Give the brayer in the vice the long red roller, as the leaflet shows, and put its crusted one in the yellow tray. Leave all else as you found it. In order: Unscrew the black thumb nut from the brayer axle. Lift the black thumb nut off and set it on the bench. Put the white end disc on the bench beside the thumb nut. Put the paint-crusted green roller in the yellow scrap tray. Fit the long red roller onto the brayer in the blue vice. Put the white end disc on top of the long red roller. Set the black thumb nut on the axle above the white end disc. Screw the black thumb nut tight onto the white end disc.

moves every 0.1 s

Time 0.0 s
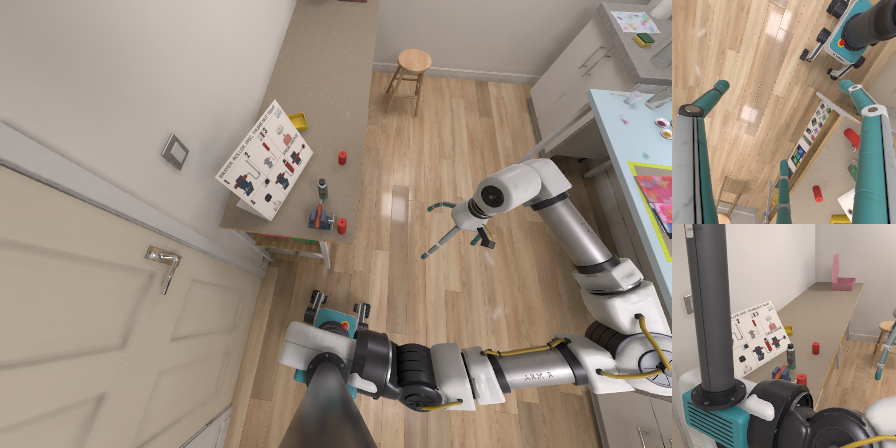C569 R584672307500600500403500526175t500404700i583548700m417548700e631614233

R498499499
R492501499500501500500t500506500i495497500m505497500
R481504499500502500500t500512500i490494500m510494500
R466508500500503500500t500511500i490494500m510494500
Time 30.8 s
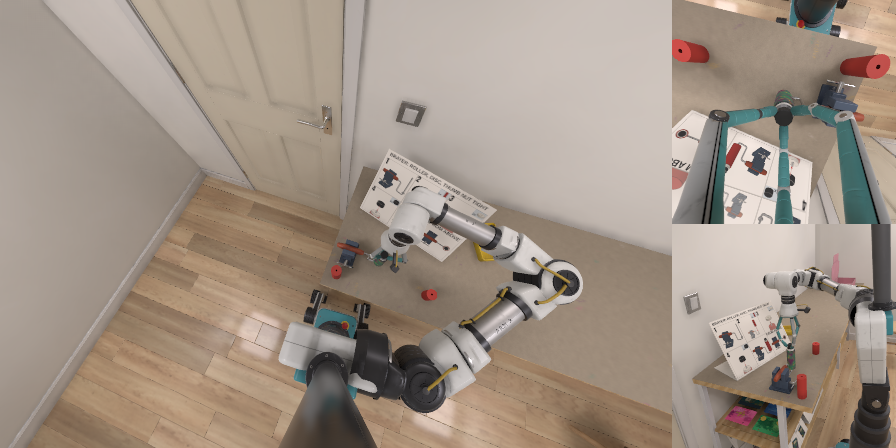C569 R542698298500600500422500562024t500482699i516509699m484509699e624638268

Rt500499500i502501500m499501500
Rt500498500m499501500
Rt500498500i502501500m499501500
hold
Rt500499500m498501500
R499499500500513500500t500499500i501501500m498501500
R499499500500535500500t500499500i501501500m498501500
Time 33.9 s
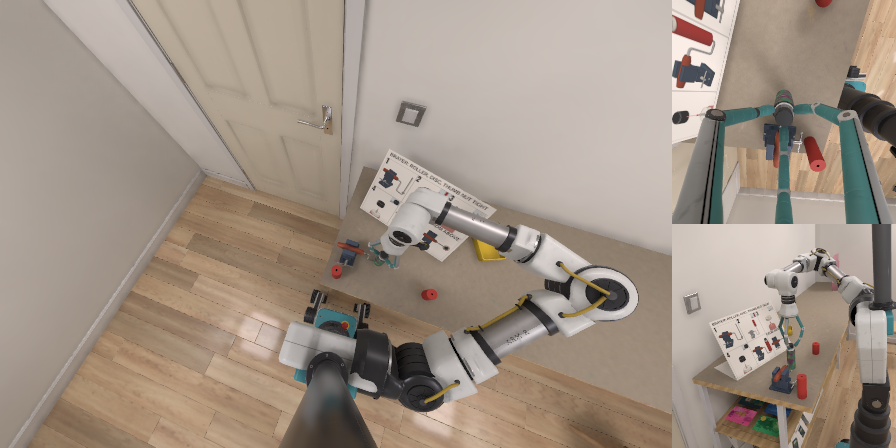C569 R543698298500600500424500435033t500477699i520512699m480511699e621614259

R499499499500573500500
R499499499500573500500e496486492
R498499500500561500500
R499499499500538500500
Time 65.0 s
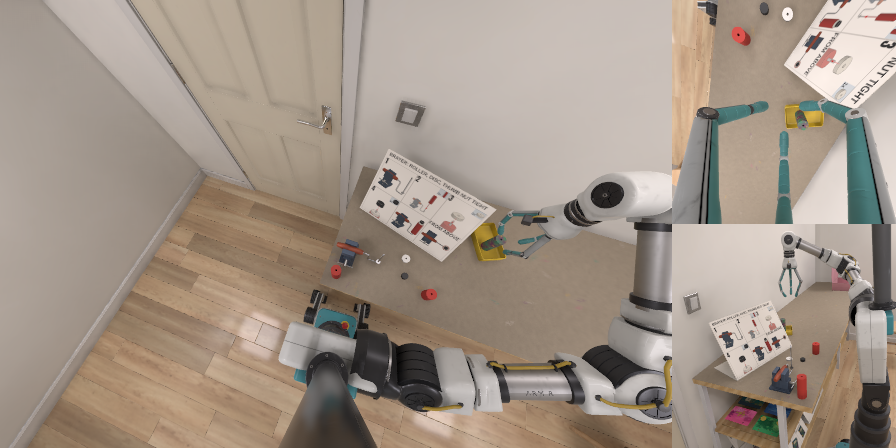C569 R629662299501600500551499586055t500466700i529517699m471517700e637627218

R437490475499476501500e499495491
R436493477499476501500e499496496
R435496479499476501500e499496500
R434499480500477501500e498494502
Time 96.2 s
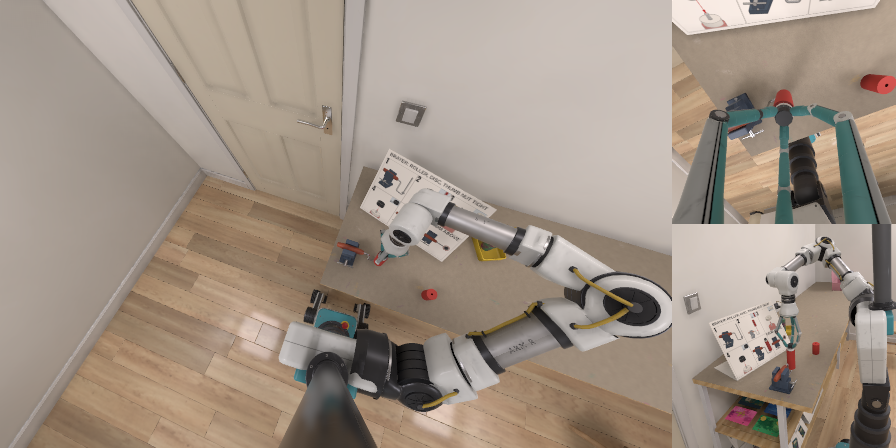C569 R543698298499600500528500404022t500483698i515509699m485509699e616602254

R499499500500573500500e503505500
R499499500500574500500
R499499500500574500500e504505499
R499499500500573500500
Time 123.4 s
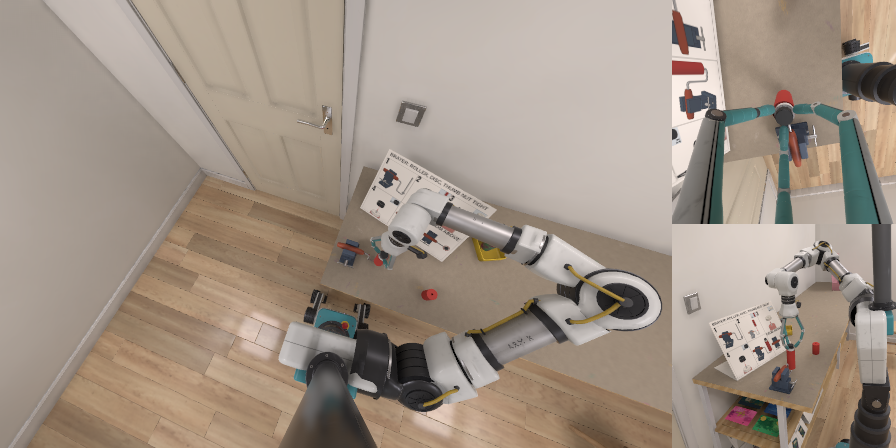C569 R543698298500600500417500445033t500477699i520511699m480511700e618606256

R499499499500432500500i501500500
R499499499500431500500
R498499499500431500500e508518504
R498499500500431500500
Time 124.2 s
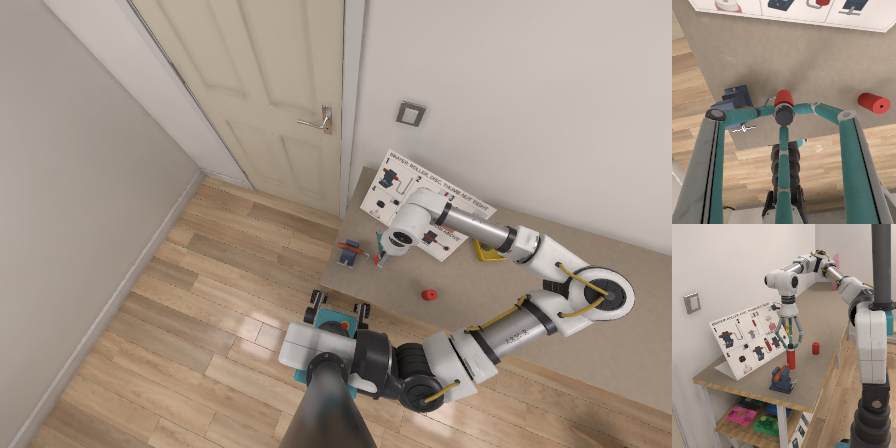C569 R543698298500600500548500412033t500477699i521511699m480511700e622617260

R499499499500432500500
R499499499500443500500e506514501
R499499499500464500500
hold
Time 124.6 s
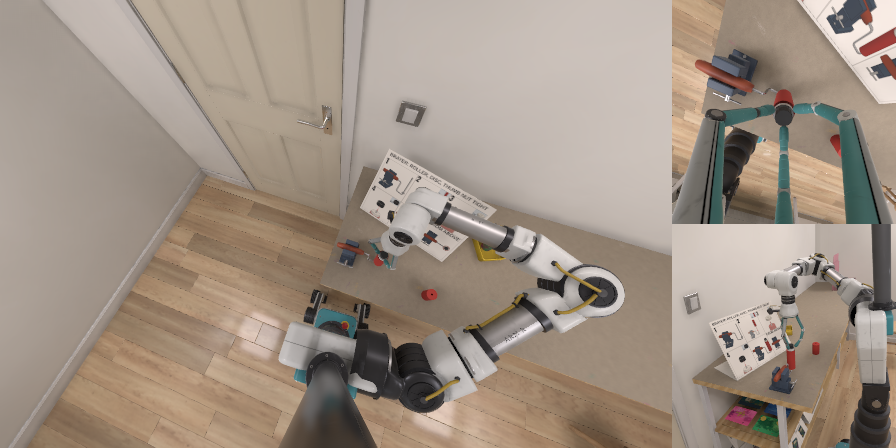C569 R543698298500600500592500462033t500477699i521511699m480511700e623621261

hold
hold
hold
R498499499500502500500t500501501i497499500m503498500
R498499499500504500500t500504501i495498500m505497500
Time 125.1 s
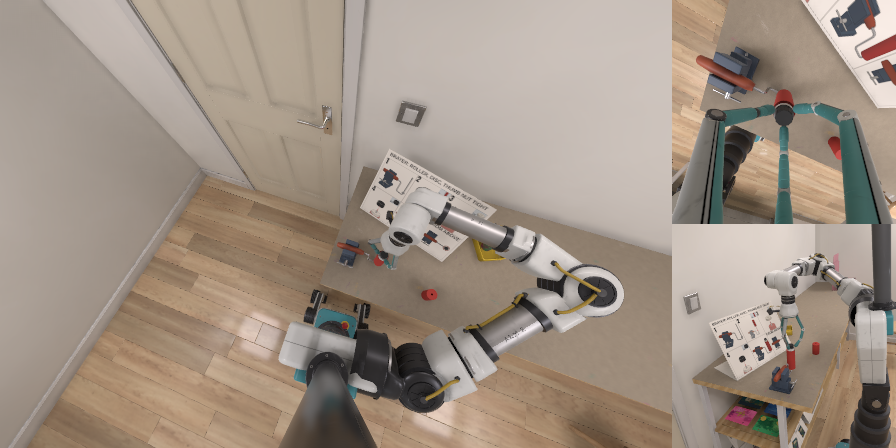C569 R543698298500600500593500463032t500477699i520511699m481511700e623621261

R499499499500505500500t500505500
R499499500500508500500t500504499i496498499m504498499
R499499500500523500500t500507497i490494496m511494496
R499499500500540499500t500511496i486492495m515491494e500492495
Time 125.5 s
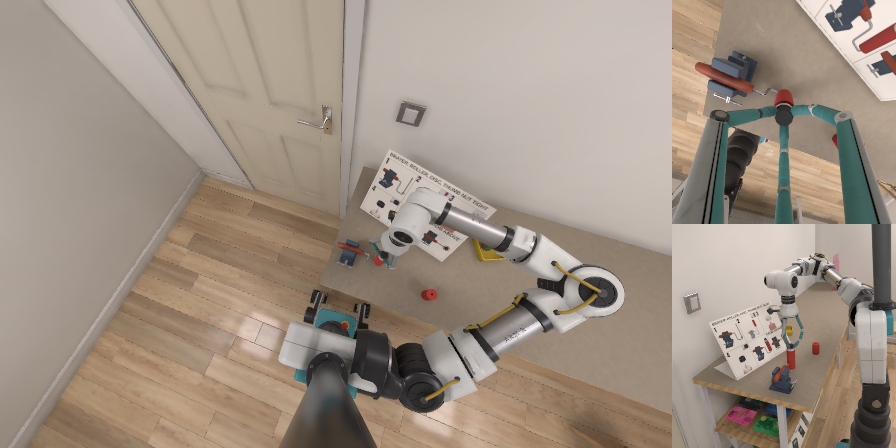C569 R543698298499600499588500453024t500482699i516509699m485509700e623621261

R499499499500553499500t500511496i485493495m515490494
R499499499500558499500t500511496i484492494m516489493
R499499499501560500500t500512496m517489493e499489492
R499499499501560500500i483492494
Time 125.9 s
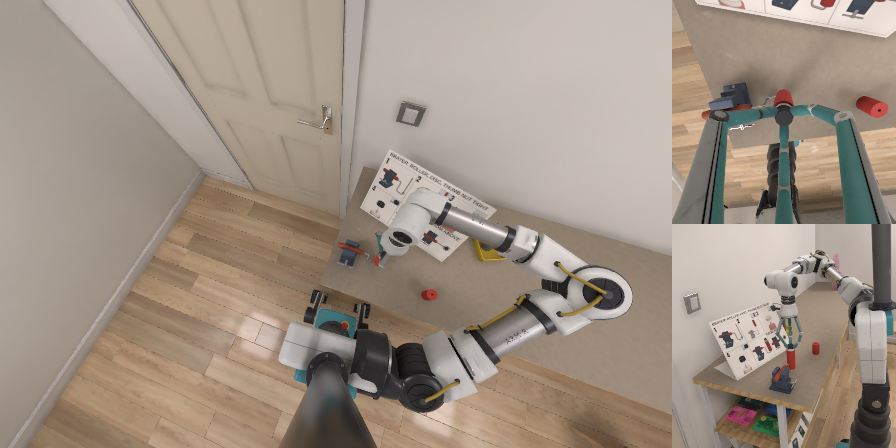C569 R543699298500600500544500410022t500483698i515508699m485509699e622617260

R499498499500560500500
R498498500500560500500t500513496i482492494m518488493e497488494
R499499500500561500500
R499498499500560500500i481491493m519488492
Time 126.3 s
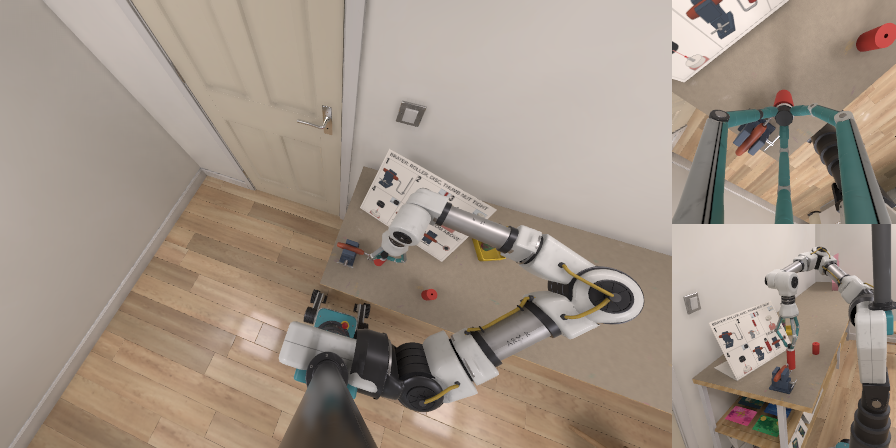C569 R543699298500600500477500403022t500483698i515509699m485509699e621613258

R499498499500557500500t500513496m519487492e497488493
R499498499500553500500
R498498499500550500500
R499499499500549500500t500515495i477491491m520484491
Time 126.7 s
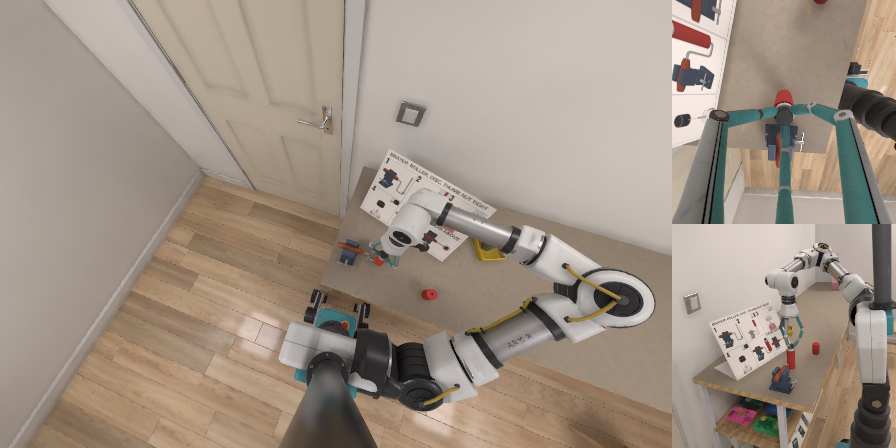C569 R543699298500600500424500435022t500483698i517506699m487510699e620609257

R499499499500549500500t500516495i475493491m518483491e496489494
R499498499500547500500i474495491m516481491
R499498499500534500500i474498491m515478491
Ri474501492m514475491
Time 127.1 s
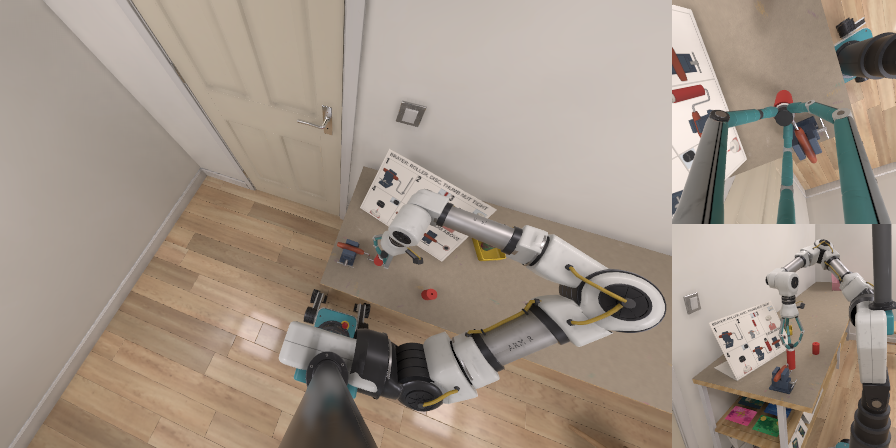C569 R543699298500600500403500476022t500483698i517502698m490514699e618605256

Ri473503492m513473491
hold
Ri473505492m512471490
hold
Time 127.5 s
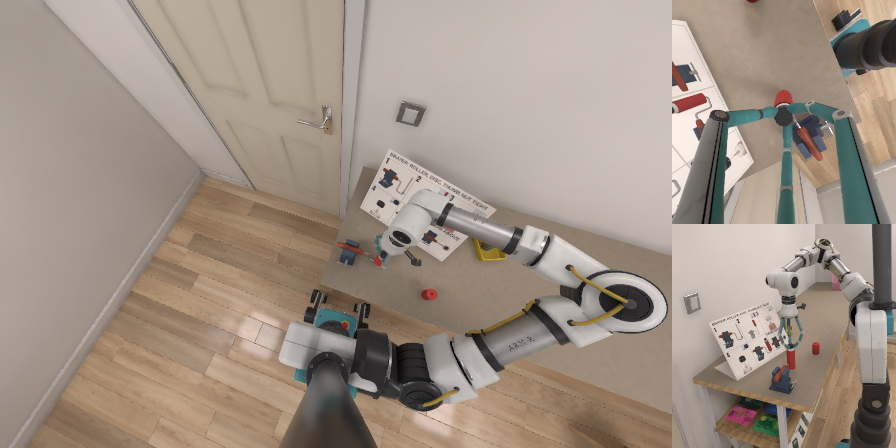C569 R543699298500600500401500486022t500483698i517503698m489513699e618604256

Rt500508498i488499497m509489496
Rt500501500i500499500m501500500
Rt500499500i501500500m499501500
R498499499t500498500i500501500m498500500
Rt500498500i500502500m497500500
Rt500498500i501502500m497500500
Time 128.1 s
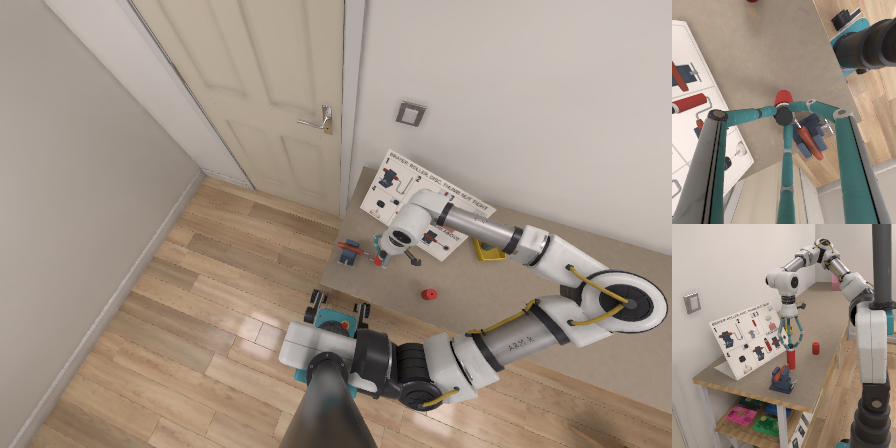C569 R543699298500600500401500486027t500480699i520503699m487515699e618604256

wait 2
Ri501503500m497500500
Rt500499500i500505500m496498500
R499499499500490499500t500498500i500505500m496497500
R499499499500470499500
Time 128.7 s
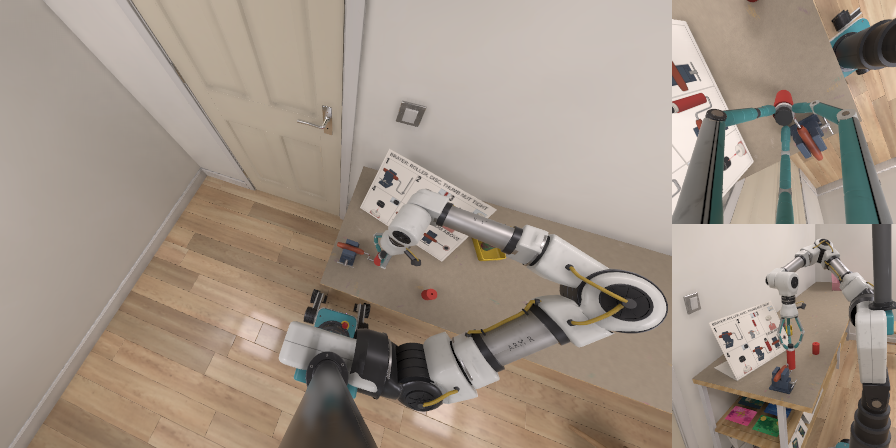C569 R543699298500600500401500484032t500478699i520509699m481513699e618604256

R499499499500452500500i500502500e507514502
R499499500500442500500t500499500
R499499499500438500500
R498499499500437500500t500500501e507517504
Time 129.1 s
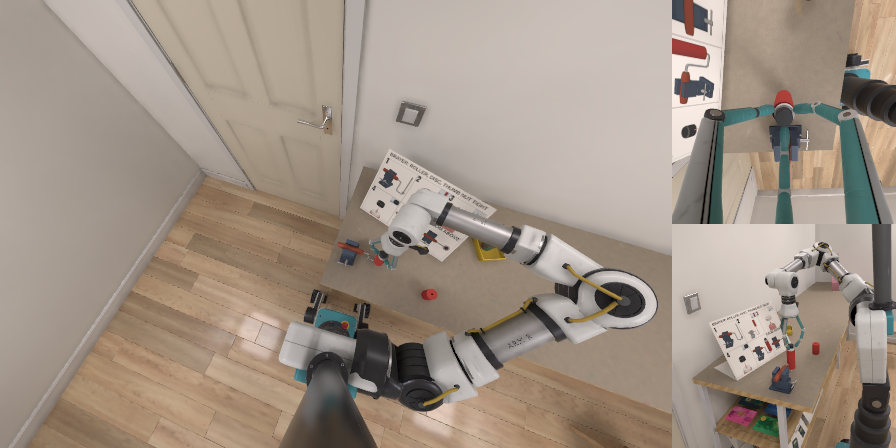C569 R543699298500600500421500438034t500477699i520511699m480512699e619609257

R499499499500447500500
R499499500500467500500
hold
hold
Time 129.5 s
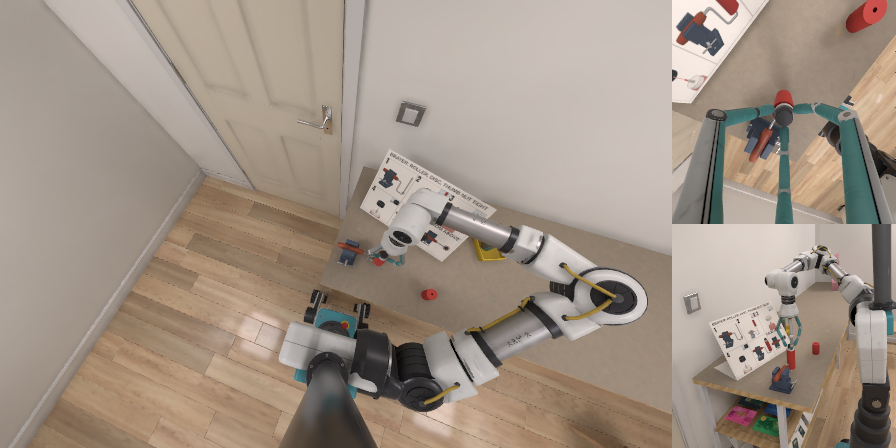C569 R543699298500600500465500406034t500477700i520511699m480512699e621612258

hold
hold
R498499499500502500500t500503499i498500500m502498500
R498499499500504500500t500506499i496498500m504497500
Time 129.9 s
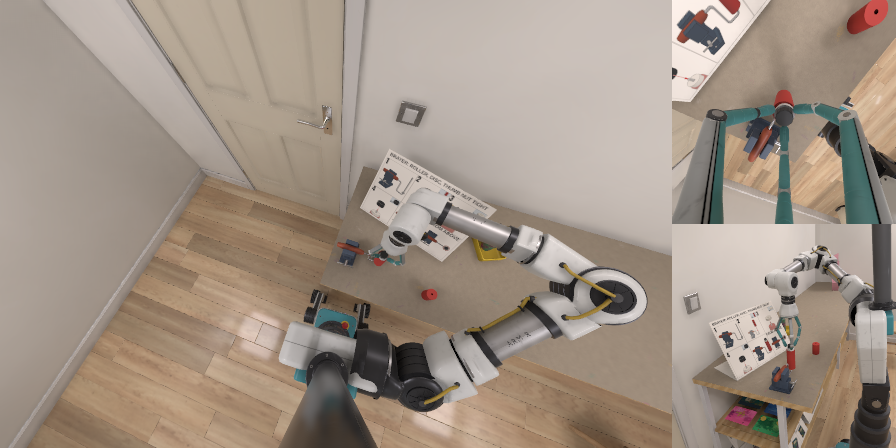C569 R543699298500600500465500406031t500479699i519511699m481511699e621612258

R498498498500505500500t500505500
R499498498500508500500i497498500m503498500
R499499498500519499500t500503499i495497499m505497499
R499499499500532499500t500510496i487493495m513492495
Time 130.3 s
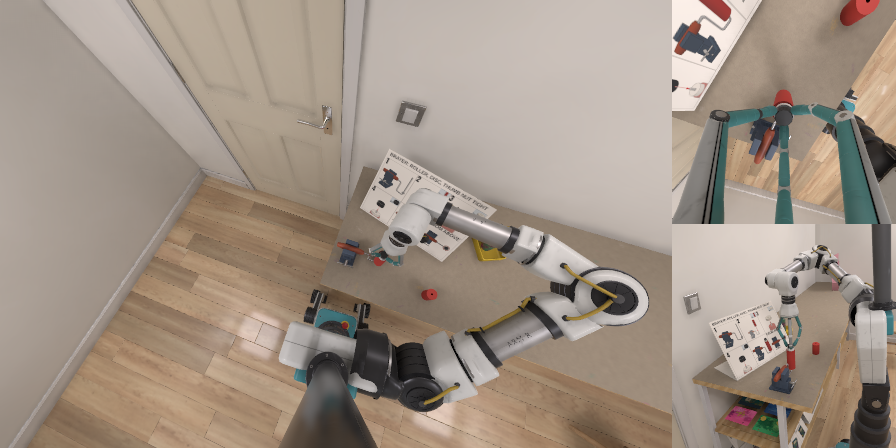C569 R543699298500600500452500412024t500481699i516508699m485510699e620611258

R498499499500541500500t500517494i480490492m521488491e498491494
R499499499500546500500t500517494i479491492m520486491
R499498498500547500500i478493492m516484492
R499498498500545500500i477497492m514481492
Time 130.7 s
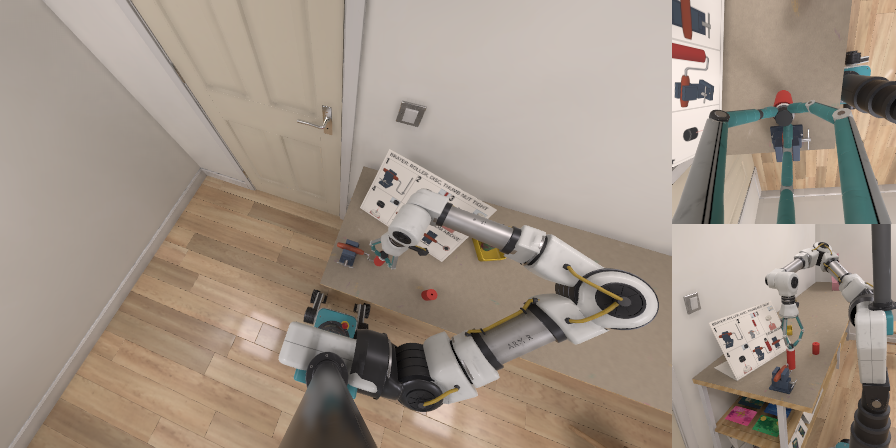C569 R543699298500600500416500447022t500483698i517502698m490514698e619608257

R498498499500533500500i477500493m513478492
Rt500515495i476502493m511475492
Rt500516495i475504493m510474492
Ri476506493m510472491
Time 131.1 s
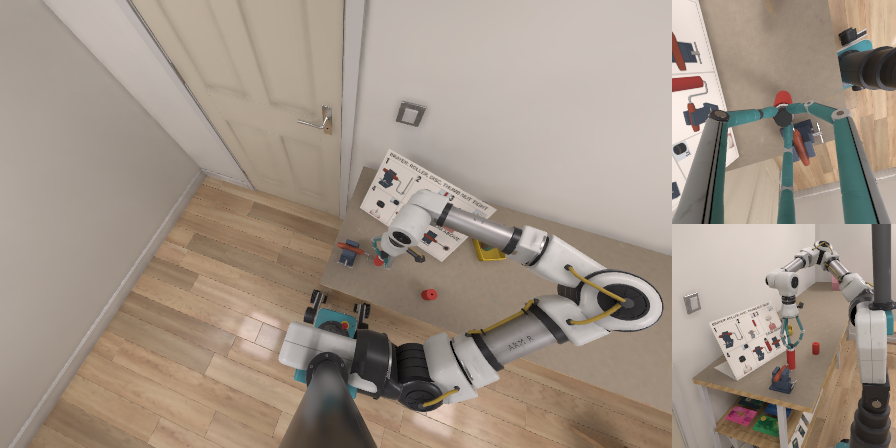C569 R543699298500600500406500466021t500483698i516502698m489514698e618606256

hold
Ri477507493m510471491
Rt500508497i490500497m508490496
R498498501500498500500t500501500i501499500m501500500
R498498501500497500500t500499500m499500500
R498498500500496500500t500499500i501501500m498500500
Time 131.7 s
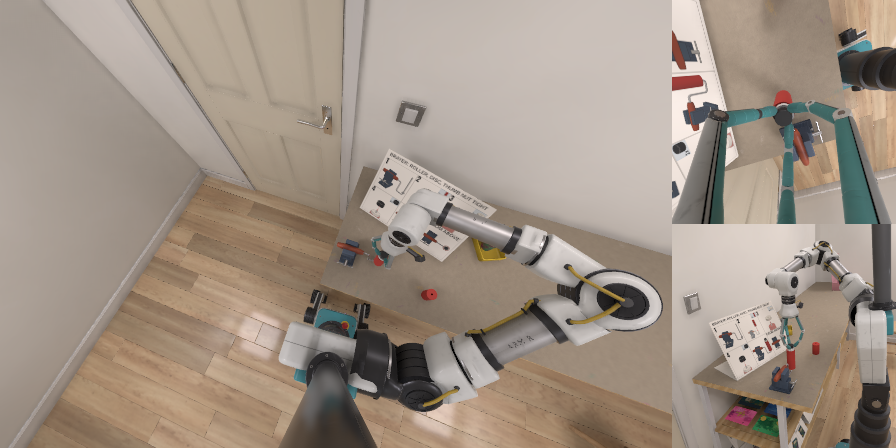C569 R543698298500600500406500465025t500481699i518502698m489516699e618606256

R498499499500496500500t500499500i500502500m497500500
R499499499501496500500t500498500i501502500m497501500
R499495499t500491500i507508500m490502500
R499487499t500485501i512512501m485503501e501497493
